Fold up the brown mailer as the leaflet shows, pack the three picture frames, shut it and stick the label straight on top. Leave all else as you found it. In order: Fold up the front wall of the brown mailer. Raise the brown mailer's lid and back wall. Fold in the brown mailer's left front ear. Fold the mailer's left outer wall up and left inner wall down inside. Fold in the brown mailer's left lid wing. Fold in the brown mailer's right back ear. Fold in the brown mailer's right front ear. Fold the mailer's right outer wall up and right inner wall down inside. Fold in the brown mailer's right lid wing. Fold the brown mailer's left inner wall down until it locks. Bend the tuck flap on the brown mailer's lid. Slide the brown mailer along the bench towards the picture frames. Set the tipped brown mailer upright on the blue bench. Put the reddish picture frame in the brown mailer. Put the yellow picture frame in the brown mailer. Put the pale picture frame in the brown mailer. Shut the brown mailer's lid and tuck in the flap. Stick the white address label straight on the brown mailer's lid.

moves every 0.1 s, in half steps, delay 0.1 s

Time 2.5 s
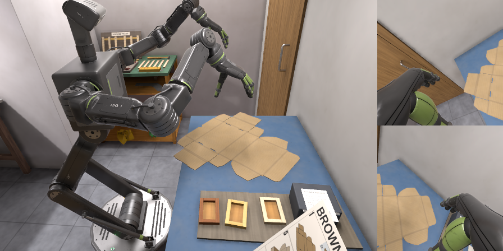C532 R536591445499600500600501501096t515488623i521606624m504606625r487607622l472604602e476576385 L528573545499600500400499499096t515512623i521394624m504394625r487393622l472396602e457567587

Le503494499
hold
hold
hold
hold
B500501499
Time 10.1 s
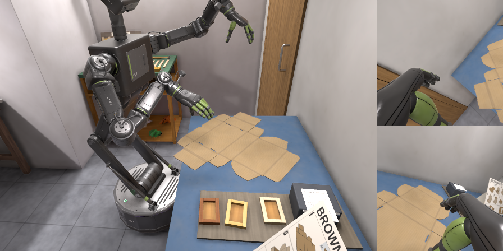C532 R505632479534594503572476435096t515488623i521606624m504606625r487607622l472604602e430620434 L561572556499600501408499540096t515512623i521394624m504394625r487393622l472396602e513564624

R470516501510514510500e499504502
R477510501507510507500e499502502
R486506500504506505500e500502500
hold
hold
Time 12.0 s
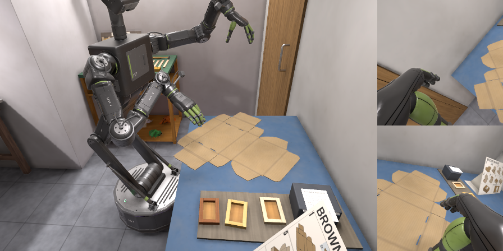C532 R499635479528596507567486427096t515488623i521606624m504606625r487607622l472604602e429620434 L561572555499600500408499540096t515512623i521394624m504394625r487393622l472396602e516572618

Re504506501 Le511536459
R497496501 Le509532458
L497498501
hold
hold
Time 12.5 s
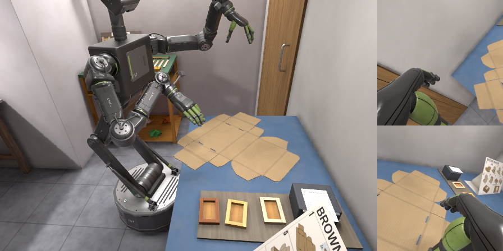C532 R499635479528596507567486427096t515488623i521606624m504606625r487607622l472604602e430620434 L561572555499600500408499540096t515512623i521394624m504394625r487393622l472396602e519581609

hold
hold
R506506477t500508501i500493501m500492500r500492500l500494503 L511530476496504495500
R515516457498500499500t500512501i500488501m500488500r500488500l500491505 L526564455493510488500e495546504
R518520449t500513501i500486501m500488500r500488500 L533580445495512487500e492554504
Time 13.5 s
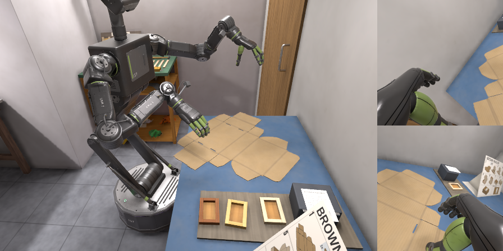C532 R505642463529596505566484427067t515507625i521588626m504591625r488590622l472593608e420618428 L572598538514599492416516551096t515512623i521394624m504394625r487393622l472396602e516597609

R517518451497502498500t500505500i500499500m500497500r500499500l500498501 L532578447493512485500
R518518452496502499500t500488500i500505499m500501500 L532578447491512484500
R518516452m500502500 L531578448491512484500
R518516452497500498500 L531578448493512485500
R517518451e491490492 L532578449493510485500
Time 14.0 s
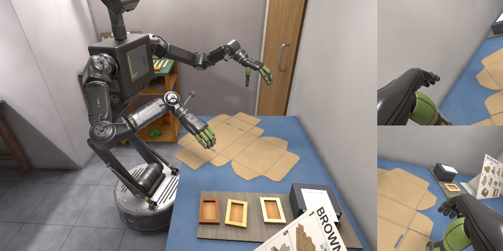C532 R510647449529596502565481427066t515507625i521588625m504588625r488589622l472591609e415616426 L581620523525595483425530559096t515512623i521394624m504394625r487393622l472396602e512609604

R517518451497502498500e496490492 L533578448493510485500
R518516452497502498500 L532580447493512485500
R518516452496500499500 L531578448491512484500
R517520454496500499500 L530578453490510486500
R514524459 L528576456492510487500
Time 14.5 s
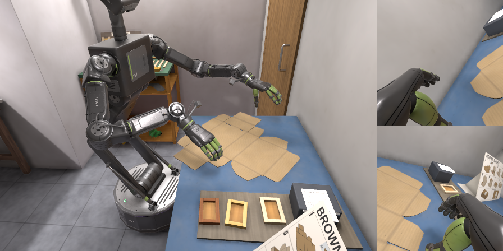C532 R516653436530595499565478427068t515505625i521589625m504588625r488589622l472591609e414614424 L591642508534590474436543564096t515512623i521394624m504394625r487393622l472396602e509617594

R510534471 L520572468495506489500
R506546485498500499500 L510566482
R502552497 L502558494498502499500
R499548502 L500548500
R499536504 L499534504
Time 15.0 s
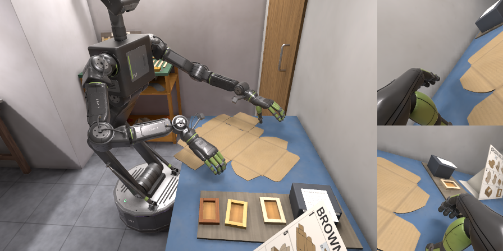C532 R518665430531595498565477427068t515505625i521589625m504588625r488589622l472591609e413617426 L594661502538587469441548565096t515512623i521394624m504394625r487393622l472396602e507619583

R499524502 L498522503
R499516502 L496510502
R499516502500502500500
hold
hold
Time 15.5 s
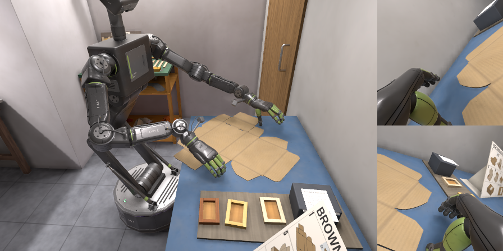C532 R518668430531595498564477427068t515505624i521589625m504588625r488589622l472591609e414619427 L594664502538587469441548565096t514511623i521394624m504394625r487393622l472396602e507618581

R499512509 L492508502t501502500
R499510516e504504505 L484506501
R500508522t501499500e504504505 L479504503t503503499
R501506523498498499500t503497500 L474502506500498500500
R508504520498490499500t504496500 L468502526500490500500t505505499
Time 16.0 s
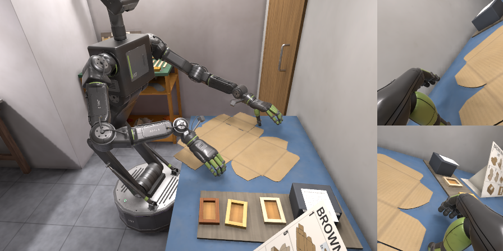C532 R518668432531595498564478427064t512509624i521589625m504588625r488589622l472591609e414619427 L592664502538587470441548565096t513509624i521394624m504394625r487393622l472396602e506621583

R514504515498482499500t505494500 L462502549497480501500t505506499
R518504510499478497500t505494500 L460504562498476499500
R520504509499478497500t506495500 L460504565500474500500t502507498
R521506512498478499500 L459504564502474501500t500509497
R523506513498478499500 L457504563500476500500t499509497e442546528
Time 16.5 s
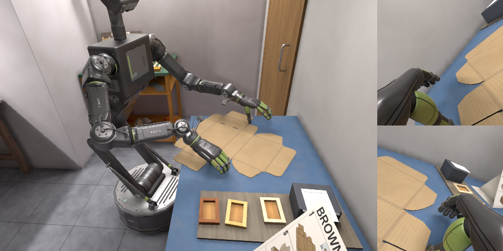C532 R523667434531595503576477439070t515503624i521589625m504588625r488589622l472591609e415618427 L582663514543587476431549554096t518509624i521394624m504394625r487393622l472396602e493636591

R523506516500478500500t504500501 L454504560500476500500t498509497
R522506517501478498500t504501501 L454506560502476501500t497508497
R522506520499476497500t504502501 L453506558502476501500t497508497
R521506519498478499500t504504501 L456506554502476501500t497508497
R514506515498486499500 L471506536500484500500t497508497
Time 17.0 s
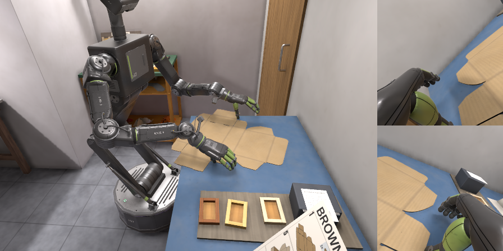C532 R529667438529595510588478458072t516501624i521589625m504588625r488589622l472591609e420614426 L569663529547587487421548537096t516512623i521394624m504394625r487393622l472396602e474648597

Rt502505500 L488506518
R501506506499500497500t502506500
Rt501506500 Lt498507497
R498500506t500508500i500493500m500494500r500494500l500495500 L499502504502500501500
R492472512498500496500t499505500i500497500m500496500r500493500l500494500 L501478496501504503500t498506497
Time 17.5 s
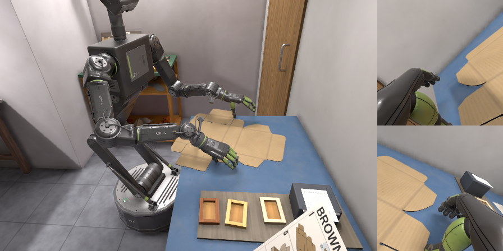C532 R530668439529595511589477460069t517504624i521588625m504588625r488589622l472590609e421614426 L567663531547587488420548535096t515513623i521394624m504394625r487393622l472396602e472649597

R483444522497498493500t499512500i500493500m500497500r500493500l500494500e480482484 L500454483499508509500
R460448548496494488500t501527497i500486499m500493499r500495500l500495500 L495458465496514517500t500498501
R439478572494490484500t502540490i499478497m500488498r500496500l500496500 L488488450493520524500t501494503
R431498583494488481500t499498500i500498500m500496500r500497500l500497500 L486504442494524527500
R432500585492488480500t498483503m500499501 L489506439494524527500t501497501
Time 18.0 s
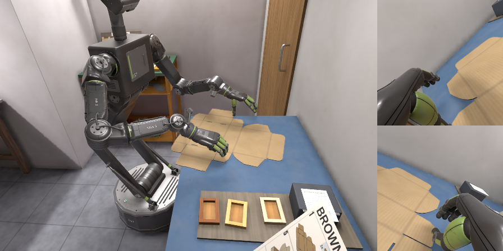C532 R520659451538592509588467466017t517539619i520567623m504575624r488579622l472580609e412614423 L566658521532593480418537544096t514514622i521394624m504394625r487393622l472396602e480645596

R432500585494488481500 L489506439492524529500
R431500586494488481500e448530515 L489506439492524529500
R430500585494488481500e452528518 L489506442492524529500
R432500585494488481500e453532523 L487508440492526529500e544458467
R432500585491488482500e451534529 L488510443494524527500e546454471
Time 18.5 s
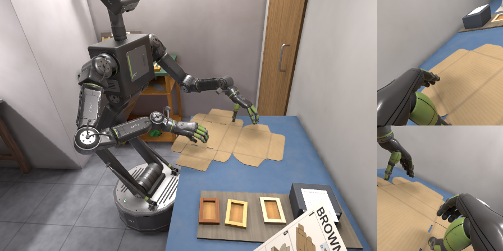C532 R501659475554584509583448479045t515517624i521577625m504577625r488578622l472580609e394624429 L561661502497595470424517562096t515512623i521394624m504394625r487393622l472396602e494635585

R432500585491488482500e451534532 L492514451494520523500
R432500585494488481500e452532535 L494526469497512515500
R434500583494488481500e454530536 L496534488498504506500
R436504580494488481500e455526537 L497532501
R443512573492490483500e461524536 L496524502
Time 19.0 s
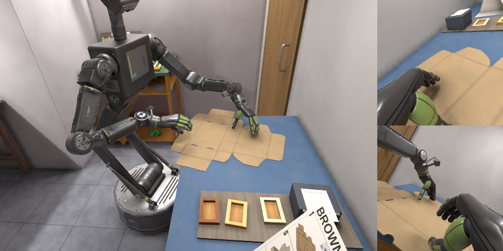C532 R485659495566575509575435490045t515517624i521577625m504577625r488578622l472580609e384631436 L560668495482594469428509569096t515512623i521394624m504394625r487393622l472396602e498630580

R467536545495494489500 L499512502
R491558516
R508562498
R517550492500498500500 Lt499498501
R528526488
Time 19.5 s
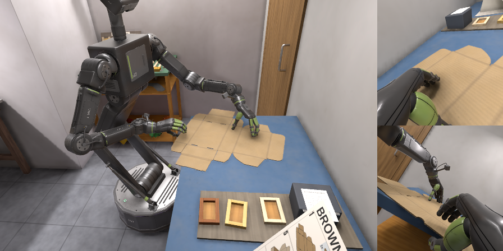C532 R480671503570571510571430494045t515517624i521577625m504577625r488578622l472580609e378637444 L560669495482594469428509569096t516514622i521394624m504394625r487393622l472396602e498630579

R535506485500500500500
R531488487
R524474490501502503500 Lt498497501
R512458493502504504500e516492484
R506444495504506505500
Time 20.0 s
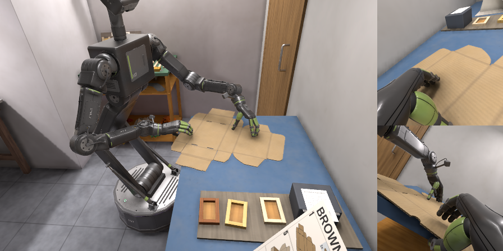C532 R488670499569571510572431494046t515516624i521577625m504576625r488578622l472580609e383638444 L560669495482594470428509569096t516513623i521394624m504394625r487393622l472396602e498630579

R508430496504506508500 Lt498497501
R515420493505506511500t500502500
R521414490507506512500e546484476 Lt498497501
R530410489508508513500e562484477 Lt498496501
R542414485508508513500e573486482
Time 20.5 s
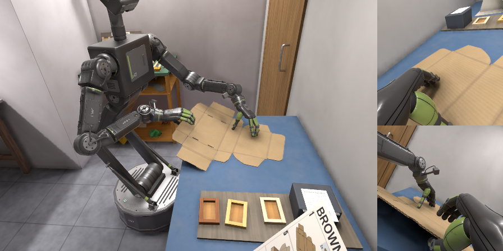C532 R492650497564576510577438486046t515516624i521577625m504576625r488578622l472580609e390635438 L560669495482594470428509569096t516513623i521394624m504394625r487393622l472396602e498630579

R551422482509506511500t500502500e579484484
R554424478509506511500e583478484
R552424473508508513500e582472486
R556430471509508511500t500503500e577468490 Lt498495501
R551446475509506508500
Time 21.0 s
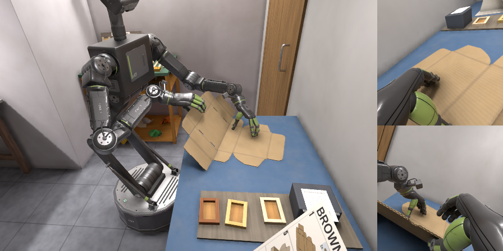C532 R505630491555582512582448475046t515515625i521577625m504576625r488578622l472580609e411629434 L560669495482594470428508569096t516514623i521394624m504394625r487393622l472396602e498630579

R506492499502500501500
R455538523493496493500t501505500 Lt497494502
R435570535489494488500 Lt496494502
R440578534490492486500t501503499e415532514 Lt495494501
R444582529492492487500e413520513
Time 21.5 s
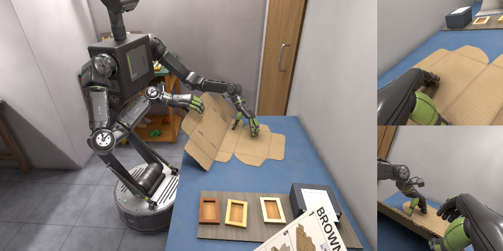C532 R501636493558581511581445478043t515518625i521577625m504576625r488578622l472580609e408631435 L560669495482594470428508569096t516512623i521394624m504394625r487393622l472396602e498630579

R445584523491492489500e415516514 L498512503
R455586520492492490500t500499500e424514518
R467586516494494491500t500498501e442514521 L495506504
R478582511t500497501e461514522 L485484504496494495500
R487572508500500500500 L474460506493486493500t497494501e484524538
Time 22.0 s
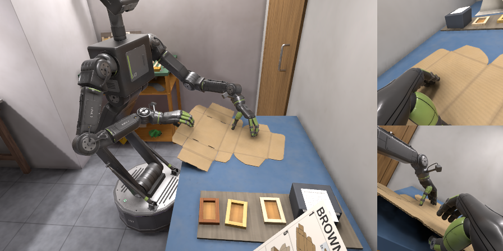C532 R489659498565575510576436487044t515518624i521577625m504576625r488578622l472580609e388635440 L559669495482594470428508569096t514511623i521394624m504394625r487393622l472396602e498630579

R494542505t500499500 L458458505490476493500t500500501e474532548
R496512502 L445476506488468492500t502504500e454544539
L439490504486464493500t503504499e439552526
L440490503486464493500e442544521
L441494501488466492500t501501500e448536515
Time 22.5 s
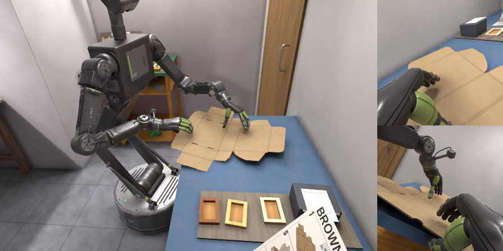C532 R488667499565576510576437487045t515517625i521577625m504577625r488578622l472580609e384637442 L545661495500590457412521543096t515512623i521394624m504394625r487393622l472396602e485643589

L447500500490470493500e453528509
L460516499492482497500e470516511
L472530498e491506513
L487536498500498500500e498502511
L496532499
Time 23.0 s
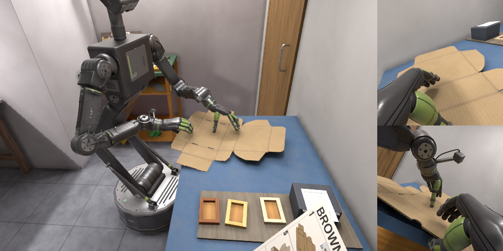C532 R488667499565576510576437487046t515516625i521577625m504577625r488578622l472580609e385637442 L536665494510587452408526529096t515512623i521394624m504394625r487393622l472396602e478647592

Rt500502500 L497528501
Rt500504500
hold
Rt500505500 L496522499501500498500
Rt500506500
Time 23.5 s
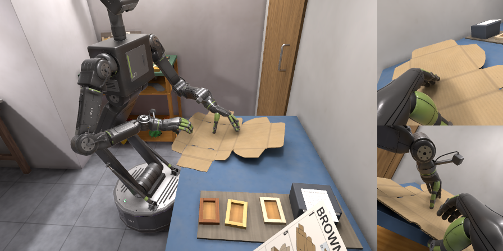C532 R488667499565575510576436487048t515513625i521577625m504577625r488578622l472580609e385637443 L537666495508588453407524529096t516512623i521394624m504394625r487393622l472396602e479646592

Rt500507499 Lt499500500
R501494498501500503500
R507480490504500508500t501507499 L496524499
R514466480510502514500 L496530499
R520462478512506518500 L496534499t498500500
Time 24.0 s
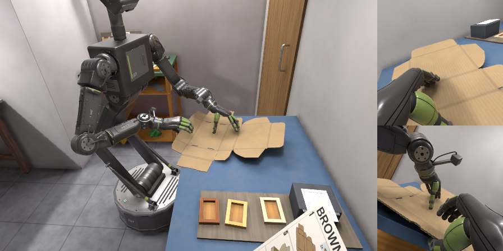C532 R488664498562577512578439485045t516516624i521577625m504576625r488578622l472580609e385636441 L537666495507588453407524530096t516512623i521394624m504394625r487393622l472396602e479646593

R526464476514510522500t498505500 L496538499
R533468477517514521500
R536474476518514520500t497507500 Lt496500500
R540482474519516518500t497509499
R542488471522516517500
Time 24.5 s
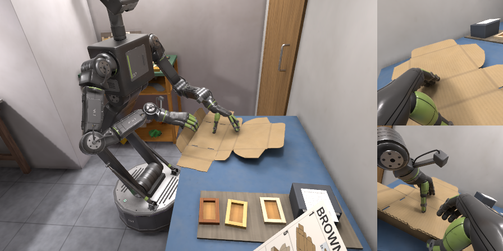C532 R495657494550585518585457469049t517513625i521577625m504576625r488578622l472580609e395634438 L537667495506588453407523530096t517512623i521394624m504394625r488393622l472396602e480646593

R543494469522516517500t497511499 Lt495500499
R542500471521516515500t497512499e537494496
R529502479513510509500t497513498 Lt494500499
R513500487505504503500
Rt499512498 Lt492499500
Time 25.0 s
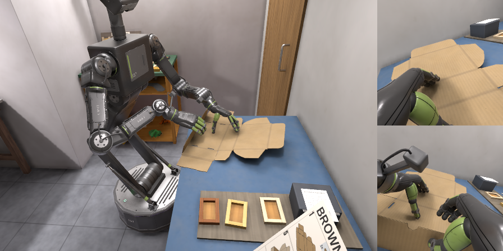C532 R503656489542587527584474453046t514516625i521577625m504576625r488578622l472580609e404634437 L536667495506588453407522530096t519514622i521394624m504394625r488393622l472396602e480646593

Lt491498500
hold
Lt490497500
Lt489497500
R515506489501500503500t500503500i500505501m500505500r500505500l500504500
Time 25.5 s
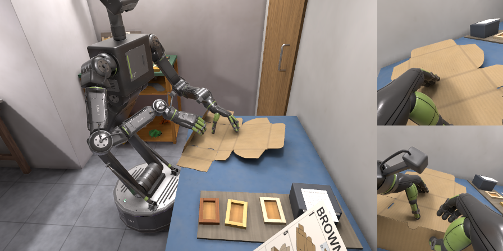C532 R503656489542586527584474453044t514518624i521577625m504576625r488578622l472580609e405634437 L536667494506588452407522530096t518514622i521394624m504394625r488393622l472396602e480646592

R539516478503498507500t500501500 Lt488496500
R551526475503496509500t500504499i500501500m500502500r500501500l500501500
R542532481503496509500t500505499 Lt487496500
R528534488502496508500i500499500r500494500l500494500 Lt487495500
R518538491t501514499i500497499m500498499r500497500l500497500
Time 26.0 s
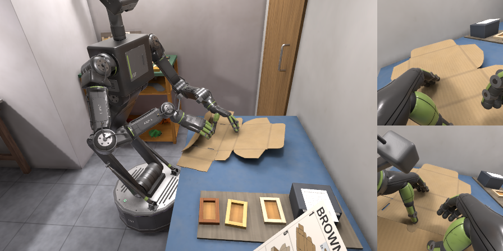C532 R510660486536588531587481455055t515509624i521579625m504580625r488580622l472582609e410632437 L536667494506588452407522529096t517513623i521394624m504394625r488393622l472396602e479646592

R508534496499500504500t500517499r500496500l500497500 Lt487496499
R495516504502498508500t499518499i500497500
R482500512503496514500t498517499i500498500m500499500
R466488518504494515500t498511499i500500501e498480482 Lt489497499
R457490524500488514500t499505499i500501500m500501500e498480482 L506522509t491496500
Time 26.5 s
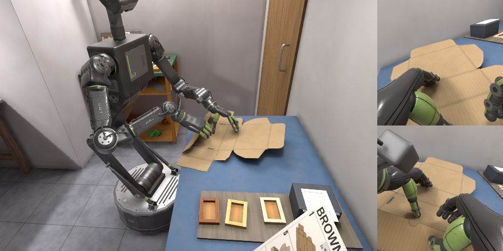C532 R507660487525590536591491458041t516521624i521576625m504578625r488575622l472578609e412630435 L536667494506588452407522529096t517514622i521394624m504394625r488393622l472396602e479646592

R460506526488482514500t500505500i500498500m500497500r500497500l500496500 L511492520501500496500t493495500
R468524529482480512500 L530472538497504501500t490494500
R477528530482482509500i500497500r500497500 L554466556493510507500t497496501
R484532523485486507500t500506499i500496500m500497500r500497500l500498500 L567476572491512513500t504501501
R490532510t500507499i500496500m500497500r500497500l500497500 L569482579490514518500t505503501
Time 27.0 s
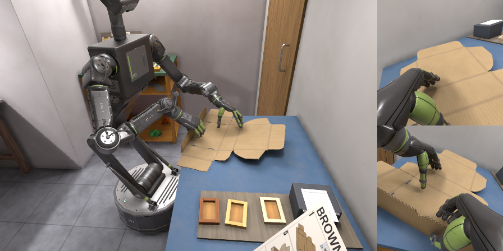C532 R498665494510596527597497474032t516526624i521573625m504574625r488572622l472574609e414628434 L546662505497587450407516534096t511509623i521394624m504394625r488393622l472396602e487641602

R495532504t500508498i500496499m500497500r500497500 L568482578491514520500
R497528501t500508498i500496499m500496500r500497500l501497500 L569482576491512520500t502502500
R498524499t500509498i500496499 L571484573491512520500
Rt500510498i500496500m500497500 L575490568491510520500
Rt500512498i500496500m500498500r499498501l500498500 L579496554489508517500
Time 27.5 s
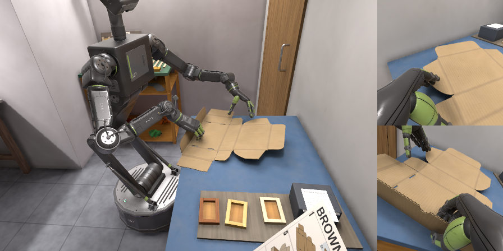C532 R498668494511596526597495476024t516529623i521567624m504570625r488568620l473570609e413629435 L562659523477581446410503543096t515512623i521394624m504394625r488393622l472396602e497630612

R496522499t500513497i500496500m500497500 L585506539485506511500
Rt500515496i500496499m500496499r499497501l500497500 L572512523484502509500
Rt501516495i500496499m500496499r500496501l500497500 L539510510
Rt500512497i500499500m500498500r500495501
Rt500506499i500502501m500501501
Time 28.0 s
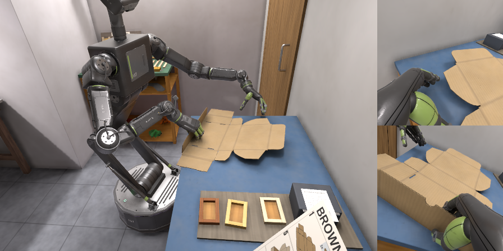C532 R498668494511596525597495476015t516533623i521561623m504565624r488568620l473566609e413629435 L578660531469572438411500545096t515513623i521394624m504394625r488393622l472396602e505623604

Rt500503500i500504501m500502501
Rt499500500i500505501m500503501 L499508494500500500500
Rt499500500i500504501 L503528478
Rt499500500 L500538464499502502500
Rt499500500i500502500 L492522456496506502500
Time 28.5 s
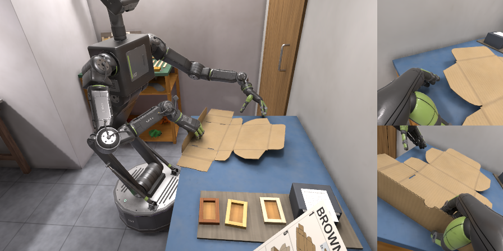C532 R498668494512596525597495476023t516528624i521566625m504566625r488566621l473566609e413629435 L578665527468572438411499546096t515513623i521394624m504394625r488393622l472396602e505623599

L482500459491510503500
L475486469482512509500
Rt499502500 L468478480475516515500
L456472479477524516500
Rm500502501 L448468484478526514500
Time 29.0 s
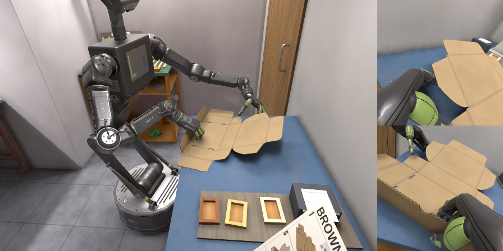C532 R498669494512596525597494476026t516526625i521568625m504566625r488565620l473566609e413629435 L572663520456559433416500555096t515513623i520393624m504394625r488393622l472396602e505623593

Ri500501500 L439470490479522517500i501501500
L430476496479516517500
L428476502480508515500i501501500
L426476505483504515500e454546549
L428474509487502513500
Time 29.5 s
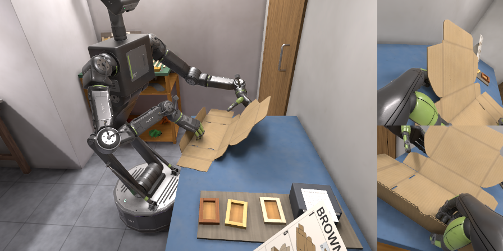C532 R498668494512596525597494476027t516525625i521569625m504566625r488565620l473566609e413630435 L555655518439538431425500566096t515512623i521395624m504394625r488393622l472396602e500629596

L428476514489502509500
L425482517492500509500
L426488520494500505500
L430498520i500504502
L435508524i500505502
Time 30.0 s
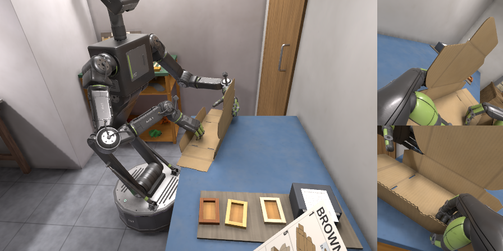C532 R498668494512596525597494476027t516525625i521569625m504566625r488565621l473566609e413629435 L536649523437528428425500566096t515512623i522393623m504393625r488393622l472396602e486639611

L436518522i500505501
L458522515
L513516499501502503500i500498499
L556514485i499498500r499502501
L573516485502500501500
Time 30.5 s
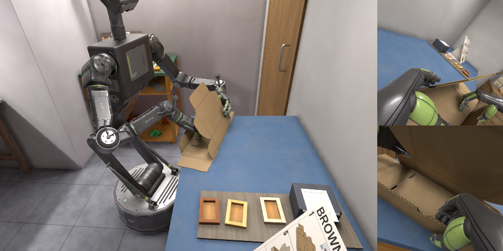C532 R498668494512596525597494476027t516525625i521569625m504567625r488566621l473566609e413629435 L529653526436528428426501567096t515513623i522397624m504393625r488392621l473395602e478642617

L569520494503500499500i499500500r499502501
L562526506505500496500i500499500
L549528514506494495500r500500499
L525520520509480494500
L509512526512470493500
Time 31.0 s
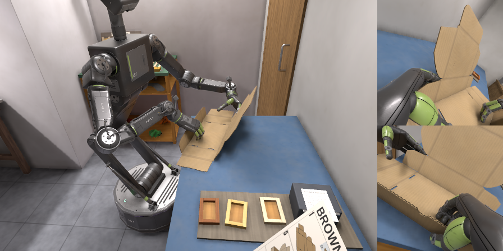C532 R498668494512596525597494476028t516525625i521569625m504566625r488565620l473566609e413629435 L546659526439531428424500565096t515513623i521393624m504393625r487394622l472395602e489638607

L500510529513468492500i500502501
L494502530509476494500t500486502m500510500r500510500l500507504e463508554
L480488532501500498500t500483502m500512500r500513500l500509505e482496541
L469476527493520503500t500486501m500512500r500513500l500509504e501490523
L467470513492528504500t499490499m500512500r500513500l501510504e511490505
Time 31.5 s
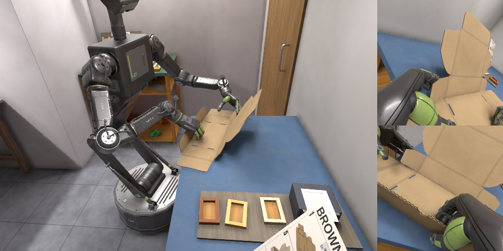C532 R498668494512596525597494476028t516525625i521569625m504567625r488566621l473566609e413630435 L544660534451539422415500553085t516499625i521393624m504404625r487405621l472403606e481640619

L467472495494526505500t499491499m500512500r500513500l500508503e513494495
L469474474496518502500t500488500m500498500r500513500l500516502
L472480456497510501500t500496500i500503501m500501500r500494500l500503501
L479488449500506500500t501492500i500507502m500502500r500491500l500493498
R489518502506500502500t500510498i500497500m500501500 L483484462t500493499i500507502
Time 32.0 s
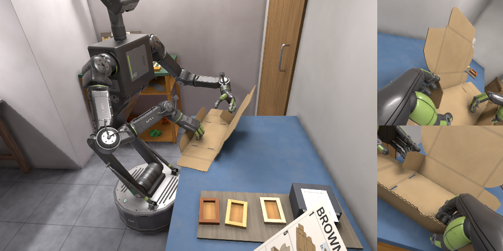C532 R498668494512596525597494476028t516525625i521569625m504566625r488565621l473566609e413630435 L536654530438534429425500566067t515486624i521396625m504411625r487415622l472415610e483639618

R485504504510496492500t501523493i500490498m500497499 L479460505t500492499i500505501m500504499r500498500l500496499
R480490508514494483500t503536485i499483495m500492497 L473446542501494498500t500492499i500504501m500504500r500502500l500501500
R480478511516492480500t504537483i499484494m500492497 L469456549502484497500t501493499i500503500m500505500r500503500l500503501
R483466510516492477500t503521490i500491497m500494498r500497500l500499500 L464478538504474498500t501493499i500502499m500504500r500503500l500503501
R483466510514490476500t501509497i500492498m500498501r500496500l500497500 L464494528505468496500t500493499i500503499m500504500r500503500l500503500
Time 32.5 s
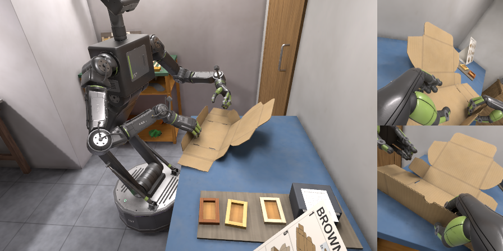C532 R496665496523591533597483480000t517547619i520560623m504559622r488564621l472566609e405629433 L530645534444536426420500561044t516474623i521409628m504419625r487413621l473411609e479638626

R485472507512492482500t501514494i500485495m500497500r500495500l500497500 L464502524506466495500t499508501i500493497m500505500r500508500l500508500
R493484503511496495500t501512494i500485495m500498500r500498500 L465506522506466495500t499510502i500495497r500511500l500511500
R503492499508498506500t501513494i500485495m500497499r500497500l500496500 L464506521505466496500i500498497m500504500r500505500l500504500
R507496497507500512500t501517492i499483494m500496499e522484489 L462506520505466496500i500505498m500502500r500505500l500504500
R507498497507500512500t502521489i499481492m500495498 L463504518505464496500i500509499
